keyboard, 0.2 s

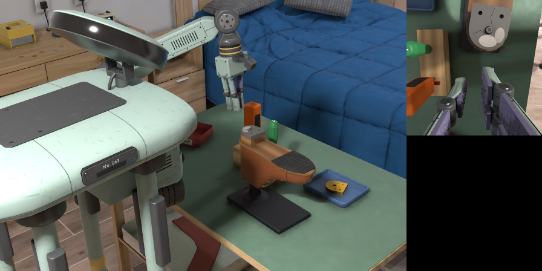R 75 666 1440, 10 99 -10, -72 0 -70, 18. Base. Camera 951, -2 47 88, 100 4 0

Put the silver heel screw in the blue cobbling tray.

> d16 f6 s34 i4 j4
